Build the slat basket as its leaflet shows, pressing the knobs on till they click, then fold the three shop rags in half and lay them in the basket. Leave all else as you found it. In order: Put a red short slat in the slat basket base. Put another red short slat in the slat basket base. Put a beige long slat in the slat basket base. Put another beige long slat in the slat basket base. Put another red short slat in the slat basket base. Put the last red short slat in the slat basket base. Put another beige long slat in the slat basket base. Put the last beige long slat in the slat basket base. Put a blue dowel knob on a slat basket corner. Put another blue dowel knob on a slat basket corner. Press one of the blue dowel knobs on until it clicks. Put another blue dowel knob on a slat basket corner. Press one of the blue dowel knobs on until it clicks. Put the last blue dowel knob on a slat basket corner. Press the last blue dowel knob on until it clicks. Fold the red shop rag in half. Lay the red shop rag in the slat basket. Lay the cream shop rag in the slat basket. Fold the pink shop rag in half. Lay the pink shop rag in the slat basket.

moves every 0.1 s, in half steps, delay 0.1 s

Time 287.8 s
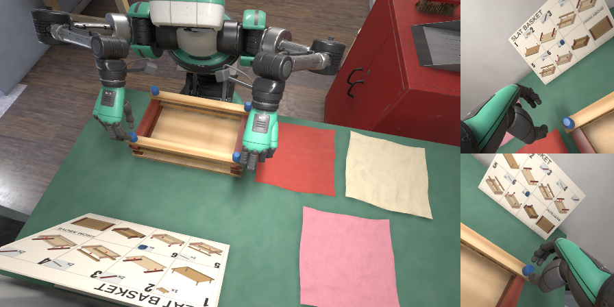C562 R435643346500600500480500402021t515529624i524565625m507565625r490541566l479540559e372615420 L519634321499600499519501598044t515482624i524424625m506424625r490459566l478461560e578624400

hold
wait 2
Rt501497500i500503500m500503500
Rt501496500
hold
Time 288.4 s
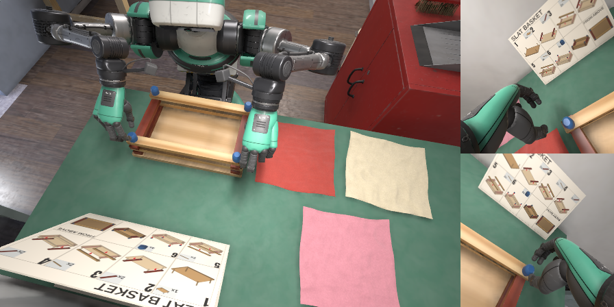C562 R435643346501600500480500402027t515526624i524568625m507568625r490541566l479540559e372615420 L519634321499600499519501598044t515482624i524424625m506424625r490459566l478461560e578624400

hold
hold
R499504502
R499510502
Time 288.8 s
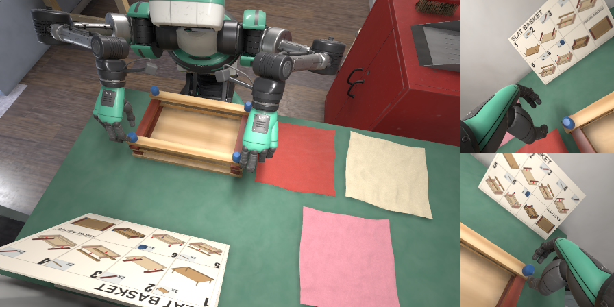C562 R435643346501600500480500402033t515523624i524570625m507571625r490541566l479540559e372615420 L519634321499600499519501598044t515482624i524424625m506424625r490459566l478461560e578624400

R500516500
R500520500
R499524502
R499524502
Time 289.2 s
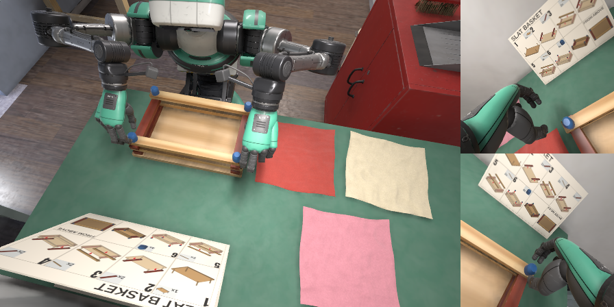C562 R434647346501600500480500402033t515523624i524570625m507571625r490541566l479540559e371617420 L519634321499600499519501598044t515482624i524424625m506424625r490459566l478461560e578624400

R500518500
R502512501
hold
hold
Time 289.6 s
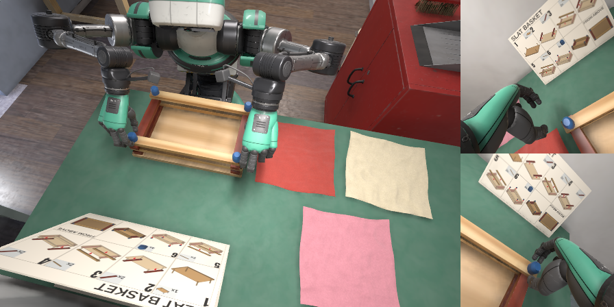C562 R435650346501600500480500402033t515523624i524570625m507571625r490541566l479540559e371618420 L519634321499600499519501598044t515482624i524424625m506424625r490459566l478461560e578624400

hold
Rt500505500i500495500m500496500
hold
Ri500495500m500496500
Rt500504500i500495500m500496500
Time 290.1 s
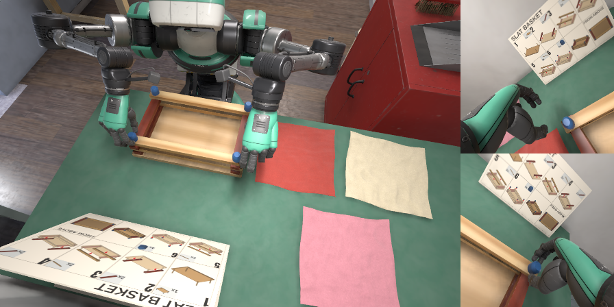C562 R435650346501600500480500402025t515527624i524566625m507567625r490541566l479540559e371618420 L519634321499600499519501598044t515482624i524424625m506424625r490459566l478461560e578624400

Rm500496500
R500500500t500503500m500496500
Rt500501500m499500500
Rt500505499i499497499m500499499r500500498l500500498
R499500502r500500497
Rt500506498i499496499m500497499l501500497
